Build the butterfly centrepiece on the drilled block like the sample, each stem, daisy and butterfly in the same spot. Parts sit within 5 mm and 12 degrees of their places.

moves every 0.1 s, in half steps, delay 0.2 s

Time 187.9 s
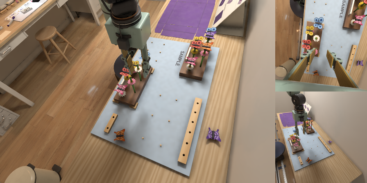C556 R489624353499600501593502462054e470463437

R603544424
R602544422496496496500
R604546422496494496500
R602546422
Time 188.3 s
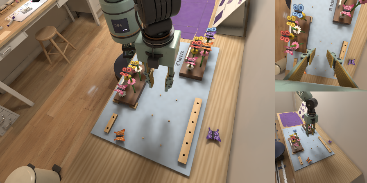C556 R510632338498600501594502465054e483479425

R603546424496496497500
R603546424496494497500
R605548423
R602546422494496496500
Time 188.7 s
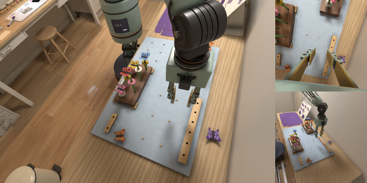C556 R531640322498600502595502469054e496499413

R598546427494496496500
R586548435494496496500
R566550449
R540548469496498496500
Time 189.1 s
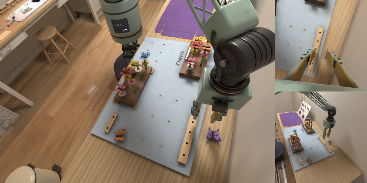C556 R551649307498600502596502471054e508525404

R517540485
R504530494
R501516497
hold
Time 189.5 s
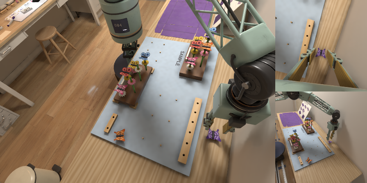C556 R558658301499600501596501472054e511536401

R500502500
hold
hold
hold
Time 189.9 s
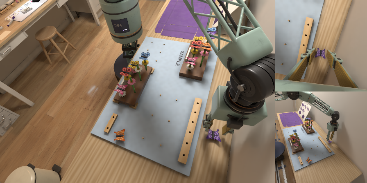C556 R558659301500600500596500473054e510535402

R500506500
R500514500
R500520500
R500520500
